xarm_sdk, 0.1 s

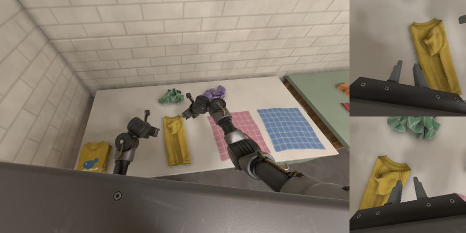R 595 -20 891, 29 31 -91, 73 -69 0, 30. L 451 168 901, 39 -11 -91, -26 -97 1, 30. Base. Head 6 57. Camera 119 7 1598, 54 5 -84, 10 -99 0
right.set_servo_cartesian([594.9, -20.3, 891.0, -179.7, -25.1, 46.4])
right.set_gripper_position(233)
left.set_servo_cartesian([451.5, 167.6, 901.2, 179.3, -24.0, -14.5])
left.set_gripper_position(229)
base.move(0.0, 0.0, 0.0)
head.move(5.7, 57.2)

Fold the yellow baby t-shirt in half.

right.set_servo_cartesian([603.0, -18.1, 883.7, -180.0, -24.8, 53.5])
left.set_servo_cartesian([481.3, 168.9, 900.0, 180.6, -24.8, -21.7])
head.move(5.8, 57.3)
